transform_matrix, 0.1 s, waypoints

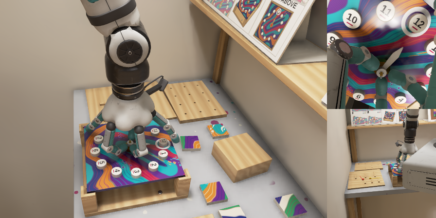R 349 -294 75, 6 2 -100, -97 -24 -6, 20, tips 0 -18 132, 98 -32 140, 11 14 132, -10 14 132, -102 -33 138. Base. Camera -54 -497 510, 77 25 -59, 35 -94 5
matrix: 0.243 -0.968 0.058 0.349 -0.970 -0.242 0.023 -0.294 -0.009 -0.062 -0.998 0.075; gripper: 0.020; thumb: 0.000 -0.018 0.132; index: 0.098 -0.032 0.140; middle: 0.011 0.014 0.132; ring: -0.010 0.014 0.132; little: -0.102 -0.033 0.138
base: 0.000 0.000 0.000

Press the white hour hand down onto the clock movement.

matrix: 0.244 -0.968 0.054 0.350 -0.970 -0.243 0.016 -0.294 -0.002 -0.056 -0.998 0.076; gripper: 0.021; index: 0.111 -0.036 0.131; middle: 0.011 0.015 0.132; little: -0.110 -0.036 0.131
